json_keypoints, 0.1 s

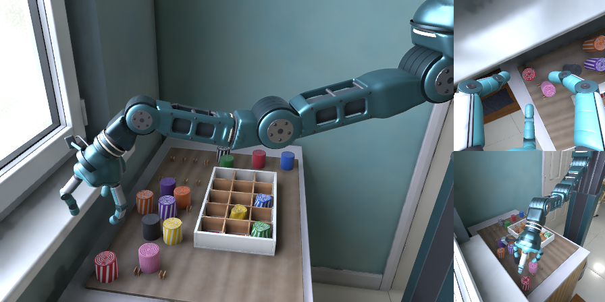R 754 195 217, 23 -11 -97, -80 -59 -13, 77, tips 0 -46 153, 40 23 152, -41 24 153. Base. Camera 396 817 707, 11 -88 -46, -99 -14 3
{"arm": {"points": [726.2, 207.8, 333.4, 792.4, 223.8, 223.4, 715.4, 166.6, 211.2], "thumb": [0.0, -46.4, 152.7], "index": [40.3, 23.3, 152.5], "middle": [-40.8, 23.6, 152.5]}, "base": [0.0, 0.0, 0.000]}

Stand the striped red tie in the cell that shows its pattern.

{"arm": {"points": [726.5, 207.4, 332.3, 793.2, 223.8, 222.6, 715.7, 166.2, 210.0], "thumb": [0.0, -46.7, 152.9], "index": [40.5, 23.6, 152.7], "middle": [-41.3, 24.2, 152.5]}, "base": [0.0, 0.0, 0.001]}
